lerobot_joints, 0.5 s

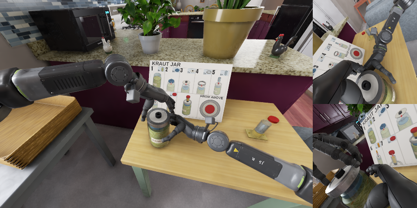R joints 70 39 -75 101 -75 9 -140, 534 48 99, -22 95 -21, 98 22 0, 96, tips 15 -19 119, 21 113 120, 4 113 121, -13 113 118, -28 111 98. L joints 122 39 -99 102 106 -53 -3, 527 59 179, -2 0 -100, -44 90 1, 96, tips 15 12 123, 21 -106 124, 4 -106 125, -13 -106 122, -28 -105 102. Torso joints 131. Base. Camera 211 13 510, 75 12 -65, 13 -99 -3
{"right_j1.pos": 70.1, "right_j2.pos": 39.0, "right_j3.pos": -75.4, "right_j4.pos": 101.0, "right_j5.pos": -75.2, "right_j6.pos": 8.7, "right_j7.pos": -139.9, "right_grip.pos": 100, "right_thumb_x.pos": 15.4, "right_thumb_y.pos": -18.9, "right_thumb_z.pos": 119.1, "right_index_x.pos": 21.0, "right_index_y.pos": 112.8, "right_index_z.pos": 120.1, "right_middle_x.pos": 3.6, "right_middle_y.pos": 113.3, "right_middle_z.pos": 121.4, "right_ring_x.pos": -12.8, "right_ring_y.pos": 113.5, "right_ring_z.pos": 117.9, "right_little_x.pos": -28.5, "right_little_y.pos": 111.2, "right_little_z.pos": 97.5, "left_j1.pos": 122.3, "left_j2.pos": 39.4, "left_j3.pos": -99.1, "left_j4.pos": 102.0, "left_j5.pos": 106.5, "left_j6.pos": -53.1, "left_j7.pos": -2.9, "left_grip.pos": 100, "left_thumb_x.pos": 15.3, "left_thumb_y.pos": 12.2, "left_thumb_z.pos": 122.7, "left_index_x.pos": 20.8, "left_index_y.pos": -105.8, "left_index_z.pos": 124.1, "left_middle_x.pos": 4.0, "left_middle_y.pos": -106.3, "left_middle_z.pos": 125.3, "left_ring_x.pos": -12.7, "left_ring_y.pos": -106.4, "left_ring_z.pos": 122.0, "left_little_x.pos": -28.2, "left_little_y.pos": -104.5, "left_little_z.pos": 102.1, "t1.pos": 131.1, "forward.pos": 0.0, "left.pos": 0.0, "turn_left.pos": 0.0}

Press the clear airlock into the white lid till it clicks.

{"right_j1.pos": 66.1, "right_j2.pos": 48.2, "right_j3.pos": -62.4, "right_j4.pos": 101.5, "right_j5.pos": -66.1, "right_j6.pos": 22.7, "right_j7.pos": -149.5, "right_grip.pos": 100, "right_thumb_x.pos": 15.2, "right_thumb_y.pos": -13.4, "right_thumb_z.pos": 122.5, "right_index_x.pos": 21.0, "right_index_y.pos": 107.7, "right_index_z.pos": 123.2, "right_middle_x.pos": 3.6, "right_middle_y.pos": 108.2, "right_middle_z.pos": 124.4, "right_ring_x.pos": -12.7, "right_ring_y.pos": 108.3, "right_ring_z.pos": 121.1, "right_little_x.pos": -28.5, "right_little_y.pos": 104.2, "right_little_z.pos": 102.5, "left_j1.pos": 118.6, "left_j2.pos": 37.6, "left_j3.pos": -96.5, "left_j4.pos": 89.3, "left_j5.pos": 110.9, "left_j6.pos": -57.1, "left_j7.pos": -15.0, "left_grip.pos": 100, "left_thumb_x.pos": 15.4, "left_thumb_y.pos": 12.2, "left_thumb_z.pos": 122.7, "left_index_x.pos": 20.9, "left_index_y.pos": -105.8, "left_index_z.pos": 124.2, "left_middle_x.pos": 4.1, "left_middle_y.pos": -105.9, "left_middle_z.pos": 125.2, "left_ring_x.pos": -12.6, "left_ring_y.pos": -106.6, "left_ring_z.pos": 122.0, "left_little_x.pos": -28.1, "left_little_y.pos": -104.8, "left_little_z.pos": 102.2, "t1.pos": 131.7, "forward.pos": 0.0, "left.pos": 0.0, "turn_left.pos": 0.0}
